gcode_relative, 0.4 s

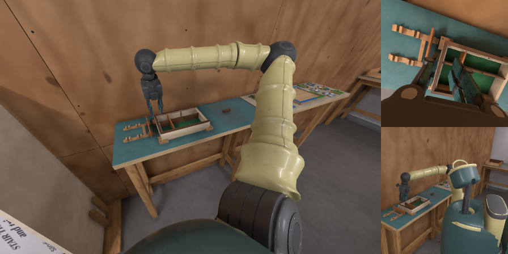R 625 -347 126, 19 -10 -98, -40 -92 1, 32. Camera 109 -63 457, 54 -57 -62, -72 -69 0

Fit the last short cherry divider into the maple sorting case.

G91 G1 X51.3 Y30.2 Z-30.7 A5.0 B9.9 C0.8 S32.0
